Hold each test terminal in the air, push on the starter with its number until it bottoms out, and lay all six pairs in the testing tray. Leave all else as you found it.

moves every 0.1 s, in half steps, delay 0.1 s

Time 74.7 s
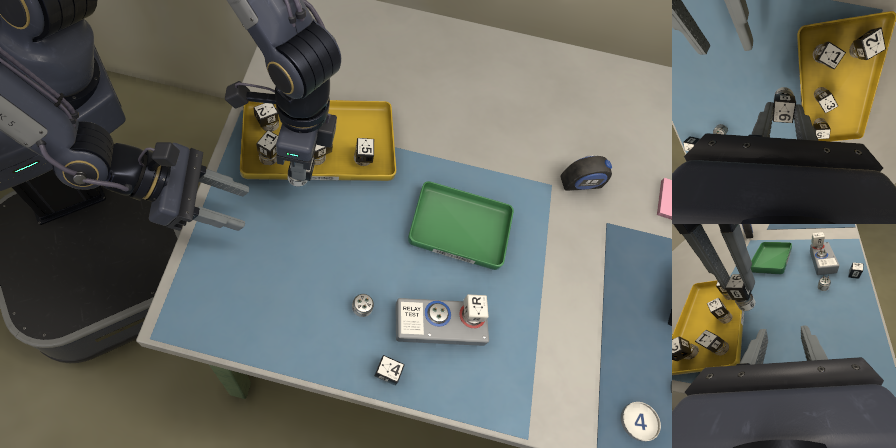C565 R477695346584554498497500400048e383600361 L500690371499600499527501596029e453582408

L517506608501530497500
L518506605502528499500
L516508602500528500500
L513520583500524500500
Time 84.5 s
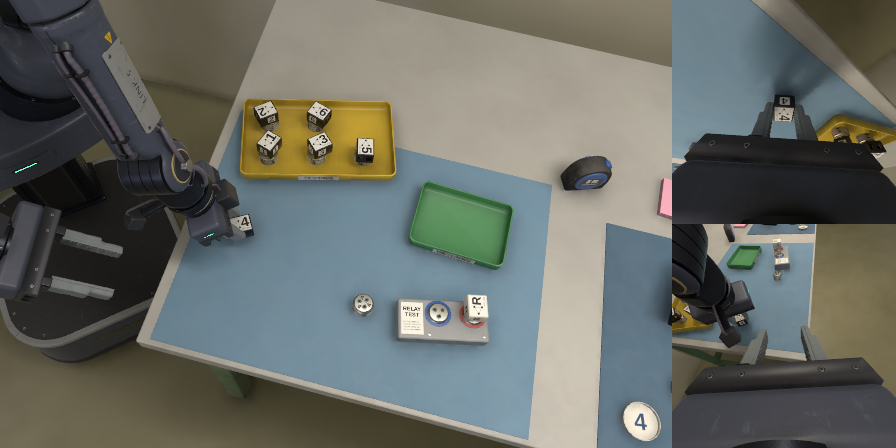C565 R439680313584554498497500400048e353581333 L473712346533594511471499596029e431585363

hold
hold
hold
hold
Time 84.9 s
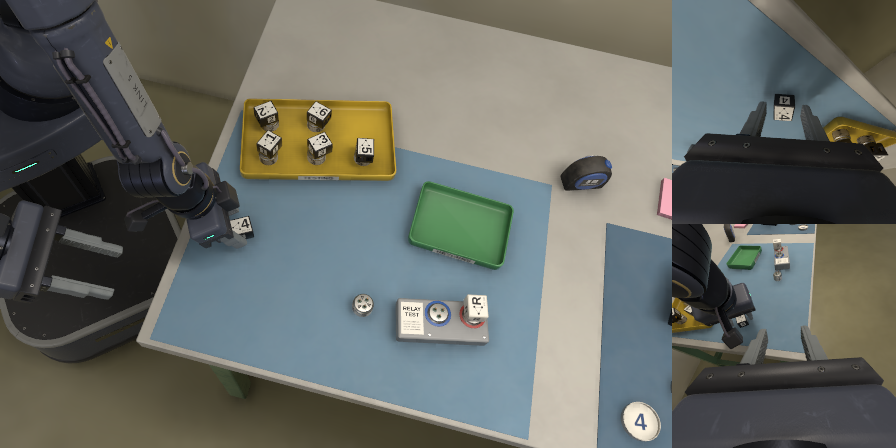C565 R439679313584554498497500400048e353581333 L473712346533594511471499596051e432585363

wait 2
L498486501500500500496
L502470499498498501500
L512456492496488509500
L525452487493474517500
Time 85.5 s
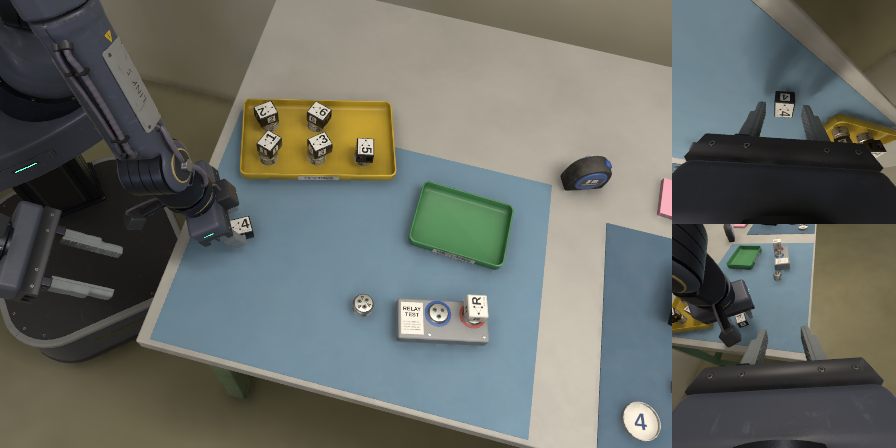C565 R439679313584554498497500400048e353581333 L473708345532594511470500595047e434582369

L538468478489462526500
L547488469483454533500
L552500465480450535500
L553502464474448533500
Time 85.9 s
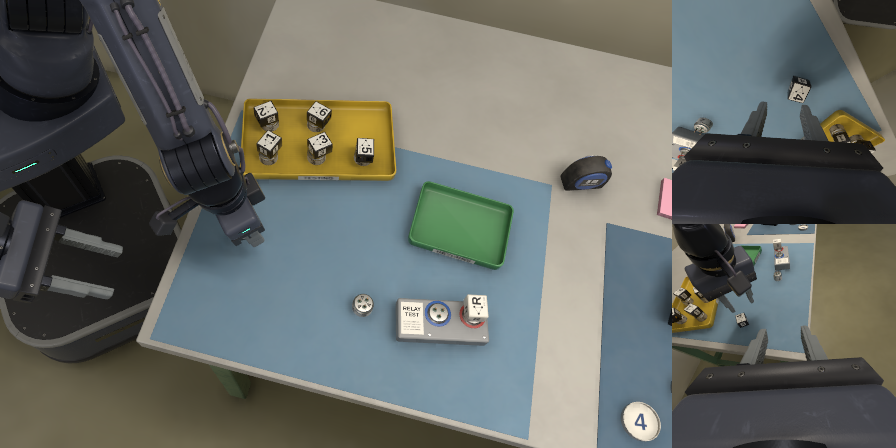C565 R439679313584554498497500400048e353581333 L482703340510599507444500583047e448586377

L553502462472448528500
L556502460469448527500
L556502460467450523500
L560500458465448520500
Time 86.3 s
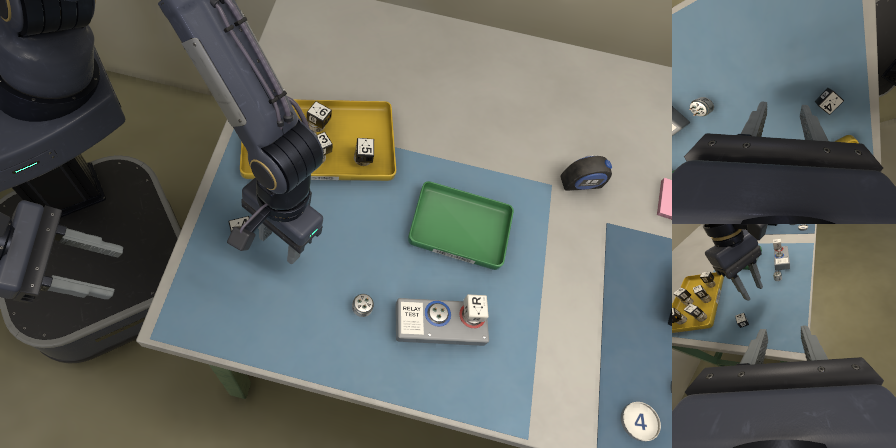C565 R439680313584554498497500400048e353581333 L495704331489598483415499553047e460593381

L560498458463448516500
L562498459462448513500
L562498459462448508500
L563496461462450506500
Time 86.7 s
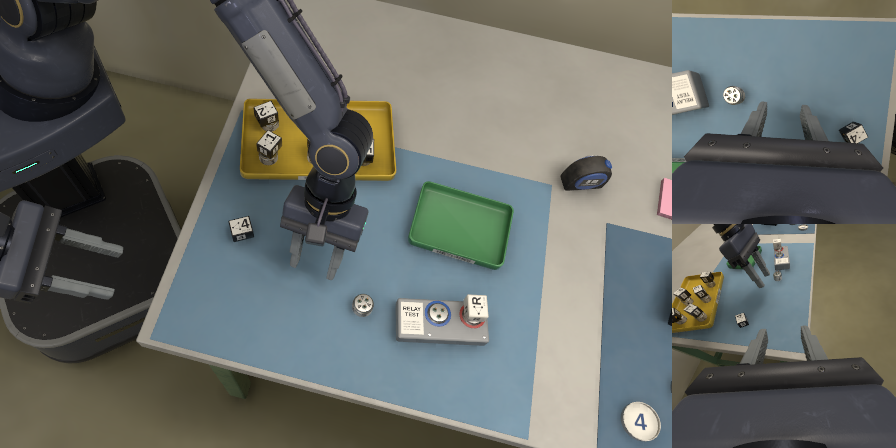C565 R439679313584554498497500400048e353581333 L507704324490590457403499523047e468600387

L558496464463456503500e536532540
L550498470469460500500e533532539
L540498477474468497500e525526532
L531496482480474497500e521522523
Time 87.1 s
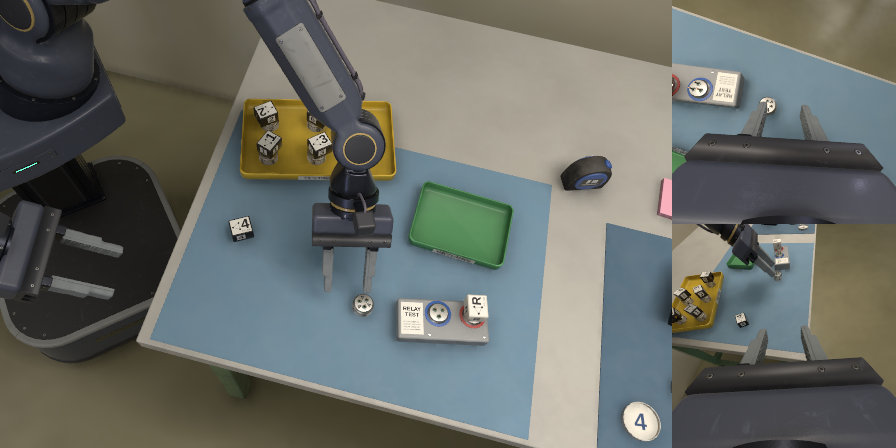C565 R439680313584554498497500400048e353581333 L519703317505577436400499492047e475606395

L519498488487484497500
L510498493492490497500
L504498498
hold
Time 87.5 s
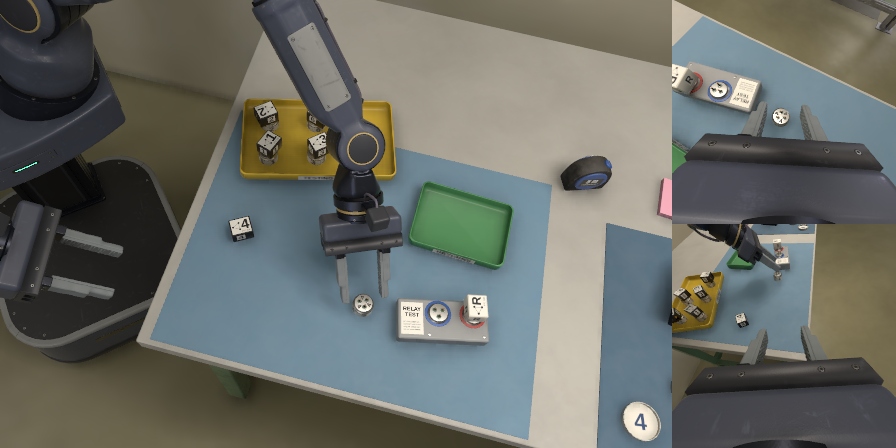C565 R439680313584554498497500400048e353581333 L524703314513571431402500481047e477608397

hold
L500510500500498500500
L504522498
L504534498500498500500
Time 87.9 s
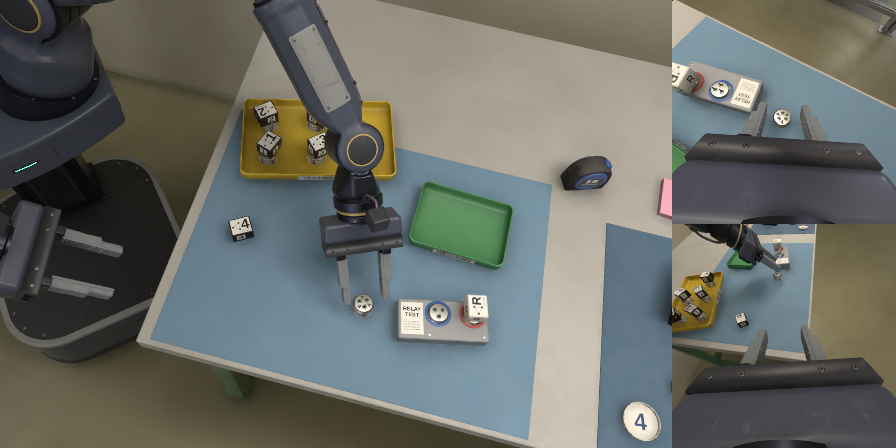C565 R439680313584554498497500400048e353581333 L524706314514571431402500480047e478610397

L500538500
L498536501
L498526501
L498518501
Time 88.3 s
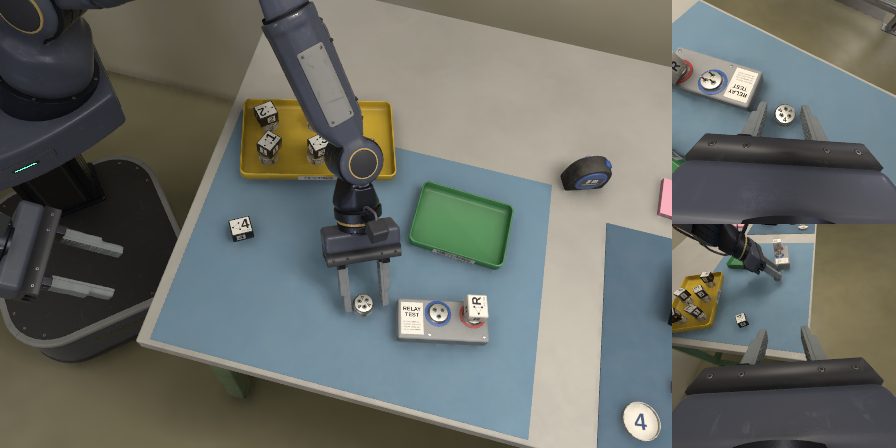C565 R439680313584554498497500400048e353581333 L525713314514571431402500480047e481616397

L497510499
L498504501
hold
hold
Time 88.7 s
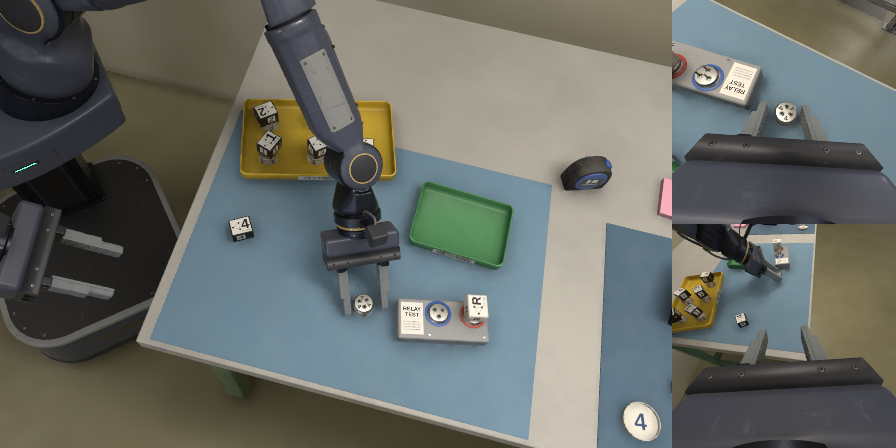C565 R439679313584554498497500400048e353581333 L525715314514571431402500480047e482617397

L496496502500500500460
L496496502500500500460
L498498501500500500460
hold
L497498499500500500460
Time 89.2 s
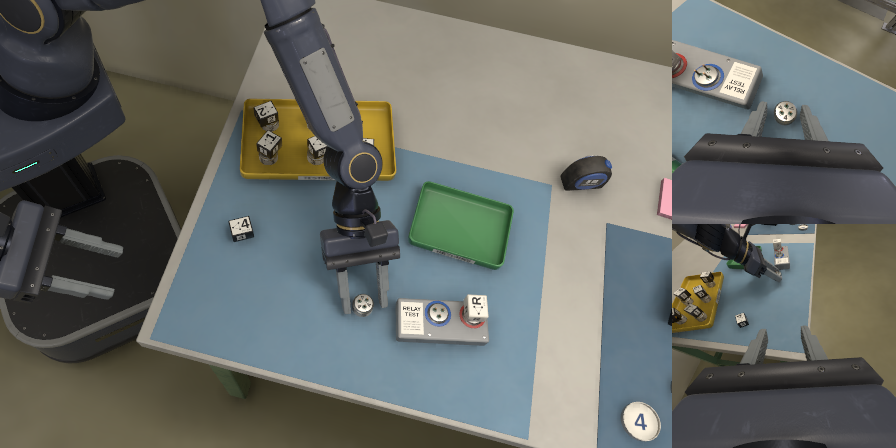C565 R439679313584554498497500400048e353581333 L525715314514571431402500480038e482617397

L497496499500500500468
hold
hold
L496498502
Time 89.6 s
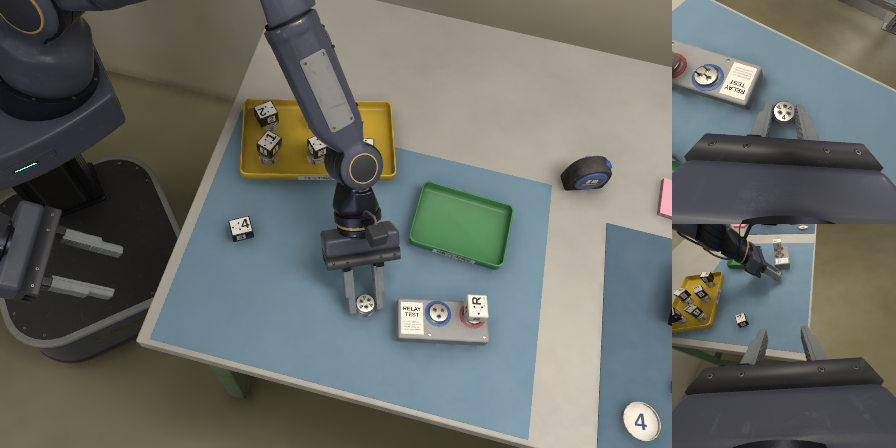C565 R439680313584554498497500400048e353581333 L525715314514571431402500480031e481617397

hold
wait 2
R500500504 L498484501
R504502507 L496466502
R511506512499498503500 L492440511499506498500
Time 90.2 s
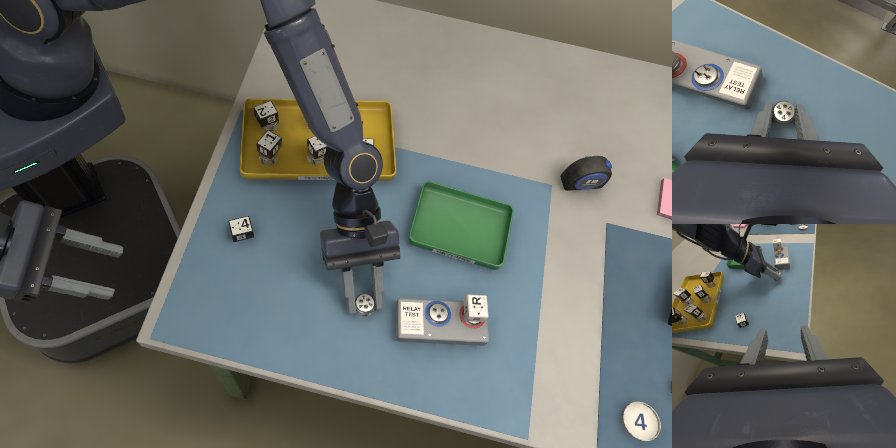C565 R440680314584554498497500400048e354581334 L525713314514571431402500480031e480615397

R515510517500494504500 L482426522500516500500
R523514527500492504500 L467438550500532500500
R530520532500492504500 L450462573500548500500
R538524539501490506500 L442484590500558500500
